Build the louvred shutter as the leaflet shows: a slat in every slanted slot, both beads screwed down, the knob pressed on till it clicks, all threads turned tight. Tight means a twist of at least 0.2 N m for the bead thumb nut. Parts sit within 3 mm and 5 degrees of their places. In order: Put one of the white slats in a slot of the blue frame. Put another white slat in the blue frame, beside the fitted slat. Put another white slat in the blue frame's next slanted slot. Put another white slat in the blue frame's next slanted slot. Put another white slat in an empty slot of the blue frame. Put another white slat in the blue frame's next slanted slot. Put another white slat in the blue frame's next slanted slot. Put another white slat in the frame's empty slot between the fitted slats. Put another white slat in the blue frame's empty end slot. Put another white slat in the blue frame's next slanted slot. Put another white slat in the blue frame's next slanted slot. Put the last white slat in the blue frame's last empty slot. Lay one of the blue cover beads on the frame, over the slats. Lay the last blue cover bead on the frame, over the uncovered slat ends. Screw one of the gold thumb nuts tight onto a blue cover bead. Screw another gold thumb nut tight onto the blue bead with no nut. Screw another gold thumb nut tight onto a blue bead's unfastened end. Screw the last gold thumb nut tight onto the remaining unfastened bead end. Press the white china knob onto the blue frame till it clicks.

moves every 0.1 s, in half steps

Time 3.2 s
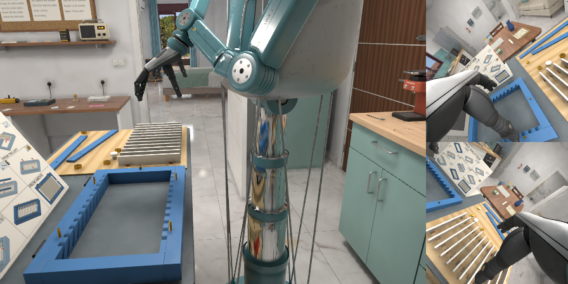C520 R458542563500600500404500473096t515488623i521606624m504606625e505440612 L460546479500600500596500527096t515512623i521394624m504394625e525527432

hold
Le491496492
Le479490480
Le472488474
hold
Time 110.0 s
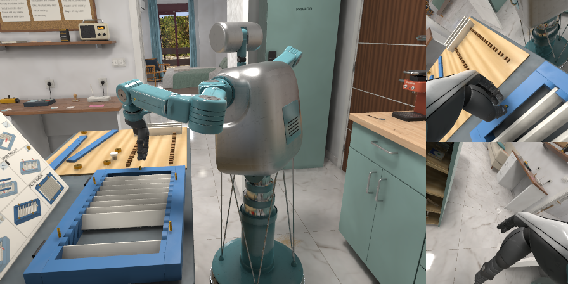C520 R548642676507600496416508553096t515488623i521606624m504606625e608534679 L439599489497593463505463407013t515467624i521439625m504439625e497553443

L493496609512498500500e431500507
L493496609512500500500e422500513
L491496608513500498500e415502518
L491496608513498498500
L493496609512498500500
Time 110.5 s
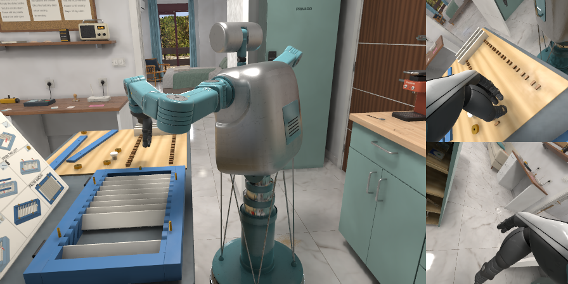C520 R548642676506600496416508553096t515488623i521606624m504606625e608534679 L438598518498596472507472404013t515467624i521439625m504439625e476553447

L493496609512500500500
L491496608512500500500
L491496608512500500500
L493496609512498500500
L493496609510498500500
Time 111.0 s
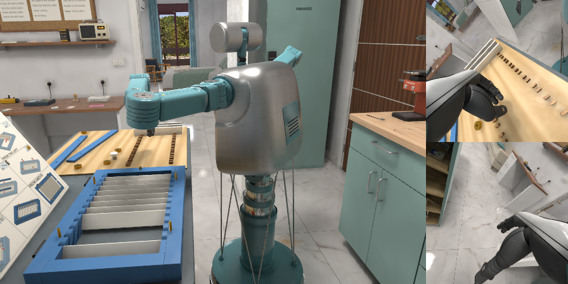C520 R548642676507600496416508553096t515488623i521606624m504606625e608534679 L436597548499598481507482402013t515467624i521439625m504439625e451554461

L491496608510500500500
L491496608512500500500e433498581
L493496609512498500500
L494494607512498500500
L492496606512500500500
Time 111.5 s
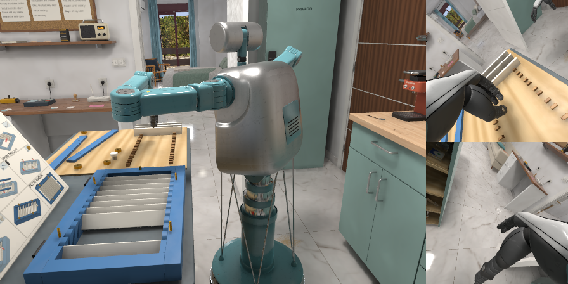C520 R548642676507600496416508553096t515488623i521606624m504606625e608534679 L434596577500600491508491401013t515467624i521439625m504439625e433555483

L491496608512500500500
L492500604512498500500
L493508600510498500500
L493524580508500502500
L494542552506500501500
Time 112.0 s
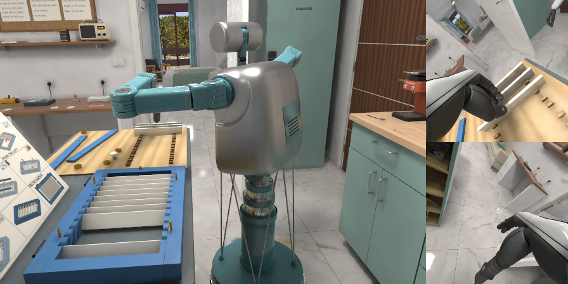C520 R548642676507600496416508553096t515488623i521606624m504606625e608534679 L432599602500600499508499400013t515467624i521439625m504439626e425558506

L495540524e497514514
L497522506
hold
L500500500
hold
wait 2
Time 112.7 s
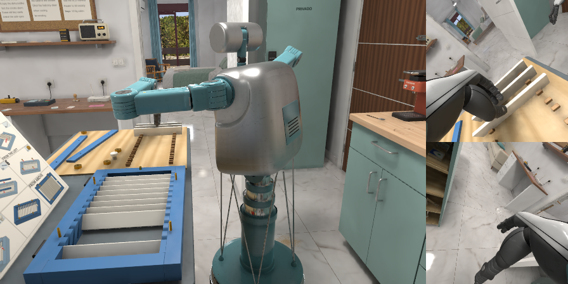C520 R548642676506600496416508553096t515488623i521606624m504606625e608534678 L432603604500600500509500400013t515467624i521439625m504439626e425559508

L500514498
L498526498t500498500i500503500m500503500
L498530500t500496500i500505500m500505500
L500524500i500506500m500505500
L502514500t500496501i500506500m500506500
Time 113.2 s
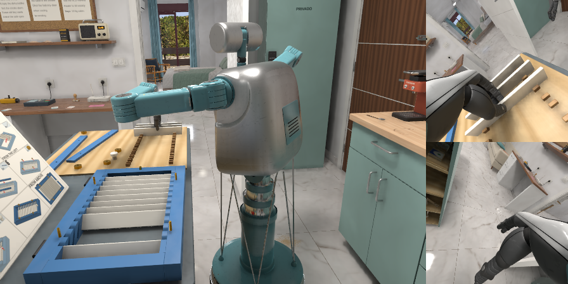C520 R548642676506600496416508553096t515488623i521606624m504606625e608534678 L432609604500600500509500400006t515465624i521444626m504443626e425562508

Lt500501500i500503500m500506500
Lt500499499i500502499m500501499
Lt501492497i500505498m500501498
Lt501484495i500508497m500502498
L498496500t502482494i499510496m500504498
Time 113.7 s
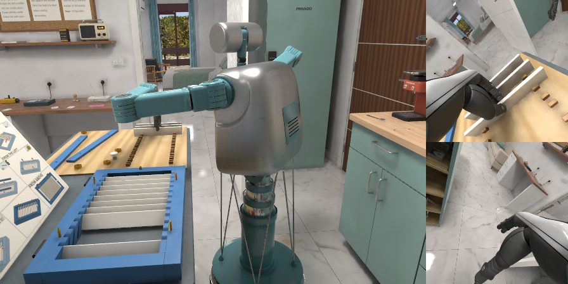C520 R548642676506600496416508553096t515488623i521606624m504606625e608534678 L432609604500600500509500400003t515464624i522445626m504445625e425562508

L500474500t501484495
L500446498i499511496m501506498
L501422482
L502414458496502499500
L504434427492502500500
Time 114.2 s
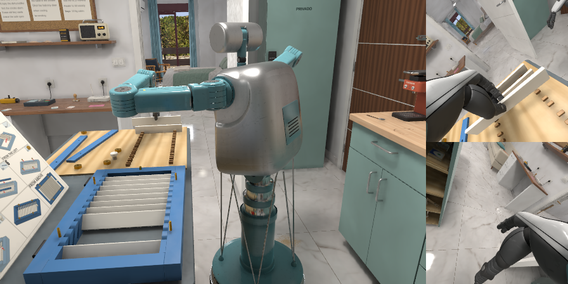C520 R548642676506600496416508553096t515488623i521606624m504606625e608534678 L432592598500600499508499400003t515463624i522446626m505445626e426556505

L506464403488500500500e519474422
L507486391488500498500e529482414
L506496387488500498500
L506500385486500497500
L508502385486502497500
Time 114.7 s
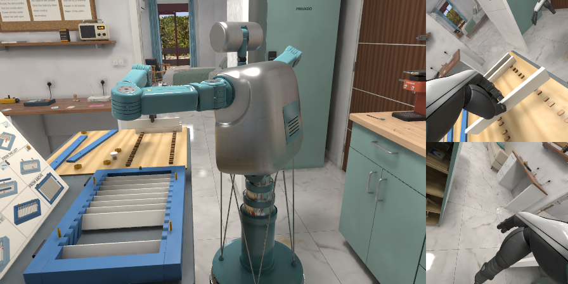C520 R548642676506600496416508553096t515488623i521606624m504606625e608534679 L434589568501599488508488401003t515463624i522446626m505445626e434552482

L507502387486502499500
L507502387486500499500t503484495m500506497
L506502385486500497500
L506502385488500498500
L506502385488502498500
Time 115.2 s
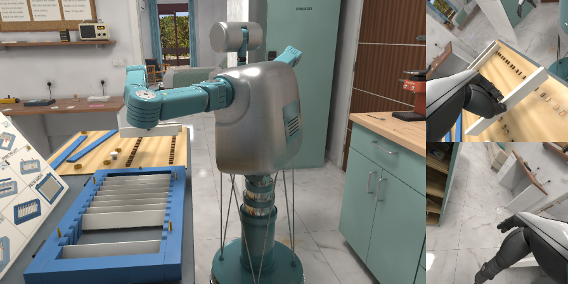C520 R548642676506600496416508553096t515488623i521606624m504606625e608534679 L436590538501598478507478403003t516463625i522446626m505445626e452553460

L507502387486502499500
L506502387486500499500e583506451
L506502385486500497500e584512457
L506502385486500497500
L506502385486500497500
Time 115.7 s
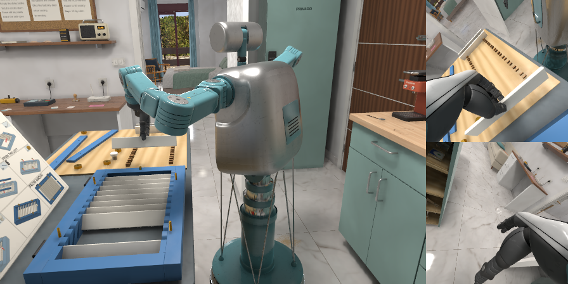C520 R548642676506600496416508553096t515488623i521606624m504606625e608534679 L438590508502595467507467406003t516463625i522446626m505445626e475554447

L506502385486500499500
L506500385486500499500
L506500385486500499500e563508490
L506502385486502497500e556508493
L506502385486502497500e558484495
